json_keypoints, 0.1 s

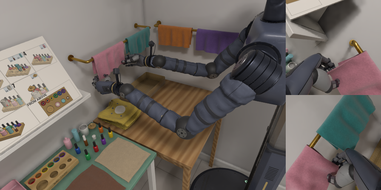R 744 -59 355, 80 59 -7, 58 -80 -13, 24, tips 15 27 124, 21 65 125, 4 66 125, -13 66 121, -28 67 110. L 763 134 344, 67 -74 -4, -73 -67 13, 24, tips 15 -27 124, 21 -66 125, 4 -67 125, -13 -66 122, -28 -68 109. Base. Camera 95 819 858, 43 -70 -58, -88 -47 -8
{"right": {"points": [647.5, -129.9, 363.3, 731.4, -41.5, 357.6, 756.6, -76.6, 351.8], "thumb": [15.0, 26.9, 123.9], "index": [20.9, 64.9, 125.4], "middle": [4.2, 66.1, 125.0], "ring": [-12.6, 66.2, 121.3], "little": [-27.9, 67.1, 109.5]}, "left": {"points": [681.7, 222.2, 348.6, 746.5, 118.8, 346.7, 778.7, 148.6, 340.8], "thumb": [15.2, -27.0, 124.1], "index": [20.9, -65.8, 125.3], "middle": [4.1, -66.8, 124.9], "ring": [-12.8, -66.3, 121.7], "little": [-27.8, -68.1, 109.4]}, "base": [0.0, 0.0, 0.000]}

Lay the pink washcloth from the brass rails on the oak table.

{"right": {"points": [647.5, -130.0, 363.3, 733.3, -44.3, 357.2, 754.7, -74.0, 352.3], "thumb": [15.0, 29.0, 123.9], "index": [20.9, 59.8, 125.4], "middle": [4.2, 62.0, 125.0], "ring": [-12.6, 62.1, 121.3], "little": [-27.9, 60.8, 109.5]}, "left": {"points": [681.7, 222.2, 348.6, 749.0, 121.2, 346.3, 776.2, 146.3, 341.4], "thumb": [15.2, -30.0, 124.1], "index": [20.9, -60.7, 125.3], "middle": [4.1, -62.7, 124.9], "ring": [-12.7, -61.2, 121.7], "little": [-27.8, -62.5, 109.4]}}
